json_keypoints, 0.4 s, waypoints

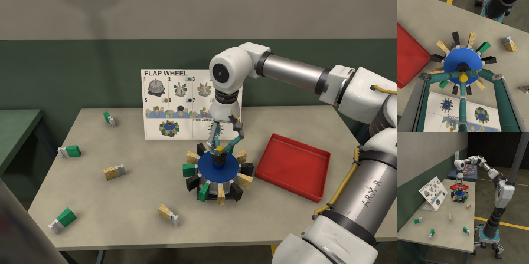R 503 -187 184, 0 0 -100, 24 97 0, 15, tips 0 -13 198, 13 7 199, -12 7 199. Base. Camera -2 -86 752, 72 -4 -69, -5 -100 1
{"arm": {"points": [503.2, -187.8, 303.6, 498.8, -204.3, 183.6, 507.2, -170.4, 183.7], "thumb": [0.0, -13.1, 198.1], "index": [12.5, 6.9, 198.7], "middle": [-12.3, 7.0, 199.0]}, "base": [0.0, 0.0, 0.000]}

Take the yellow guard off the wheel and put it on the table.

{"arm": {"points": [502.8, -187.1, 321.2, 500.1, -196.5, 201.2, 504.9, -177.0, 201.2], "thumb": [0.0, 0.7, 193.2], "index": [-7.8, -2.6, 190.3], "middle": [9.0, -5.0, 189.5]}, "base": [-0.1, 0.0, 0.000]}
